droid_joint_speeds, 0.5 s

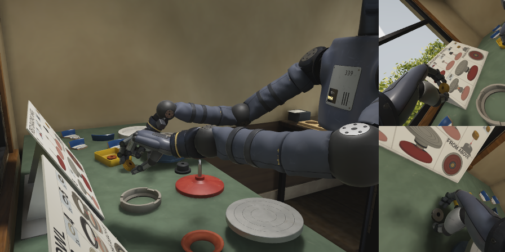R joints 45 27 -32 69 28 -66 21, 698 -275 25, 0 0 -100, 100 -5 0, 50, tips 15 14 125, 24 79 125, 6 79 125, -10 40 66, -22 39 60. L joints 70 34 -87 91 -8 -35 78, 703 55 152, 65 -17 -74, -64 40 -65, 22, tips 15 -27 124, 24 -64 125, 6 -63 125, -10 -43 56, -22 -42 51. Torso joints 676. Base. Camera 644 800 434, -12 -96 -24, -99 12 0

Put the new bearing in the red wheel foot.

[-0.02, -0.02, 0.00, -0.04, -0.01, 0.05, -0.01, 0.49, 0.000, 0.005, 0.000, 0.000, -0.005, 0.000, 0.000, -0.005, 0.000, 0.000, 0.000, 0.000, 0.000, 0.000, 0.000, 0.00, 0.00, 0.00, -0.01, 0.00, 0.00, 0.00, 0.93, 0.000, 0.000, 0.000, 0.000, 0.000, 0.000, 0.000, 0.000, 0.000, 0.000, 0.000, 0.000, 0.000, 0.000, 0.000, 0.000, 0.000, 0.000, 0.000]
